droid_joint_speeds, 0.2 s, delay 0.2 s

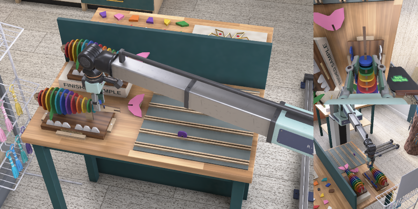R joints 14 91 258 258 0 -92 -14, 995 -235 113, 0 0 -100, 0 100 0, 35. Torso joints 654. Base. Camera 411 955 1384, 20 -68 -70, -97 -25 -4

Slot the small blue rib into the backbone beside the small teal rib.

[0.00, -0.02, -0.001, -0.001, 0.00, 0.02, 0.00, 1.00, 0.000, 0.000, 0.000, 0.00]
